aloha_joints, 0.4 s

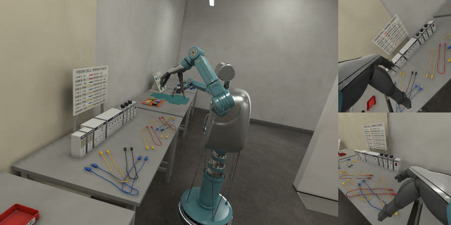R joints 72 68 -53 66 126 -78 -14, 514 -401 234, -23 63 -75, 94 35 0, 96, tips 15 -12 123, 21 106 124, 4 106 125. L joints 32 108 25 104 110 -97 21, 338 437 481, 0 0 -100, -100 0 0, 96, tips 15 12 123, 21 -106 124, 4 -106 125. Torso joints 298. Base. Camera 9 1507 694, 28 -91 -31, -93 -33 14
[0.560, 1.878, 0.436, 1.813, 1.914, -1.690, 0.364, 1.00, 0.015, 0.012, 0.123, 0.021, -0.106, 0.124, 0.004, -0.106, 0.125, 1.258, 1.189, -0.918, 1.150, 2.194, -1.358, -0.240, 1.00, 0.015, -0.012, 0.123, 0.021, 0.106, 0.124, 0.004, 0.106, 0.125, 0.298, 0.000, 0.000, 0.000]

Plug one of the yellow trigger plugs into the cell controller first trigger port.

[0.561, 1.877, 0.435, 1.813, 1.914, -1.691, 0.363, 1.00, 0.015, 0.012, 0.123, 0.021, -0.106, 0.124, 0.004, -0.106, 0.125, 1.258, 1.190, -0.918, 1.152, 2.193, -1.357, -0.239, 1.00, 0.015, -0.012, 0.123, 0.021, 0.106, 0.124, 0.004, 0.106, 0.125, 0.298, 0.074, -0.029, 0.060]
